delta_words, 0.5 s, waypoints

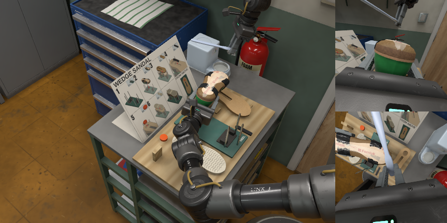R 253 760 1019, -29 95 -5, -5 4 100, 17. L 148 855 853, 42 -1 91, 90 14 -42, 74. Base. Camera 1096, 0 74 67, 100 0 0

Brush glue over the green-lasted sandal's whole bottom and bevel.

R right 39 down 48 away 104 tipaway 10 ccw 12 tipleft 9 close 17 L up 1 tipaway 0 close 9 B500500500
